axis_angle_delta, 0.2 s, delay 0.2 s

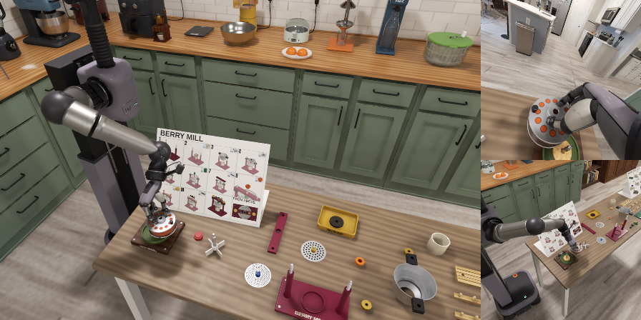R 514 -351 160, 43 -12 -90, -27 -96 0, 12, tips 13 22 104, 12 55 105, 6 38 53, -8 36 47. Base. Camera 1029 -808 921, -35 68 -64, 89 45 -1

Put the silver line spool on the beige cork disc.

position: -6.4 2.4 -1.3; rotation: 0.10 0.90 -0.43 0.4; gripper: 0.0; thumb: 0.2 1.5 -0.4; index: 0.2 -1.4 -0.4; middle: 0.0 0.0 0.0; ring: 0.0 0.0 0.0
